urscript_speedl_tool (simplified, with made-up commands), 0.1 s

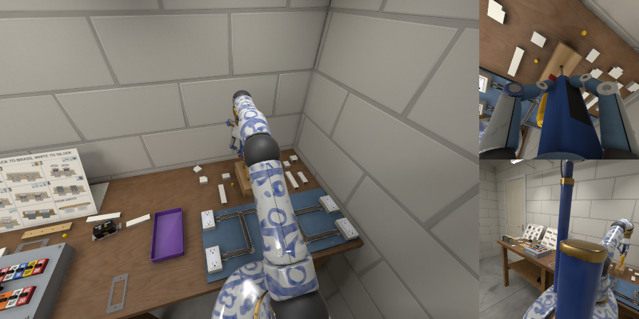R 14 558 676, 2 100 -1, 96 -2 27, 32, tips 0 -17 143, 24 13 145, -26 7 145. Base. Camera 1624, 0 67 74, 100 0 0

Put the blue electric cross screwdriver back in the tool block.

speedl(in_tool([0.000, 0.000, 0.000, 0.00, 0.00, 0.00]), a=5)
rq_move(225)
set_thumb([0.000, 0.000, 0.000])
set_index([0.000, 0.000, 0.000])
set_middle([0.000, 0.000, 0.000])
set_base([0.000, 0.000, 0.00])
